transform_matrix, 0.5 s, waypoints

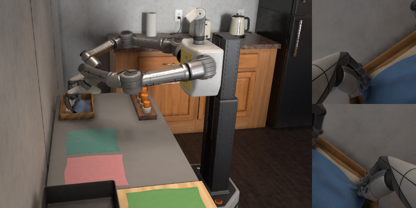R 762 -239 51, 10 0 -99, 99 0 10, 0, tips 17 40 135, 26 54 136, 10 57 137, -11 52 132. L 773 -47 50, 10 0 -99, -99 0 -10, 0, tips 19 -49 132, 26 -61 135, 5 -57 134, -11 -53 131. Base. Camera 728 1896 853, -21 -90 -38, -98 21 3
right matrix: 0.000 0.995 0.100 0.762 1.000 0.001 -0.004 -0.239 -0.004 0.100 -0.995 0.051; gripper: 0.000; thumb: 0.017 0.040 0.135; index: 0.026 0.054 0.136; middle: 0.010 0.057 0.137; ring: -0.011 0.052 0.132
left matrix: 0.000 -0.995 0.102 0.773 -1.000 0.000 -0.004 -0.047 0.004 -0.102 -0.995 0.050; gripper: 0.000; thumb: 0.019 -0.049 0.132; index: 0.026 -0.061 0.135; middle: 0.005 -0.057 0.134; ring: -0.011 -0.053 0.131
base: 0.000 0.000 0.000

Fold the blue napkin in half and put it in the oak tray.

right matrix: -0.004 0.996 0.090 0.765 1.000 0.004 0.003 -0.239 0.002 0.090 -0.996 0.045; thumb: 0.023 0.085 0.111; index: 0.018 0.030 0.124; middle: 0.005 0.041 0.128
left matrix: 0.002 -0.995 0.102 0.775 -1.000 -0.001 0.006 -0.047 -0.006 -0.102 -0.995 0.042; thumb: 0.021 -0.079 0.114; index: 0.021 -0.037 0.124; middle: 0.005 -0.047 0.129; ring: -0.011 -0.054 0.131
